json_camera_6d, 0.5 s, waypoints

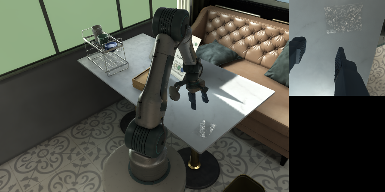R 266 57 1306, 16 83 54, -87 37 -32, 65. Base. Camera 1717, -7 -78 -62
{"arm": {"position": [0.266, 0.057, 1.306], "rotation": [0.462, 0.420, -0.781, -0.873, 0.372, -0.316], "gripper": 0.065}, "base": [0.000, 0.000, 0.000]}

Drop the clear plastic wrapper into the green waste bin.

{"arm": {"position": [0.292, 0.070, 1.268], "rotation": [0.869, 0.142, -0.474, -0.469, 0.541, -0.698], "gripper": 0.075}, "base": [0.000, 0.000, 0.000]}
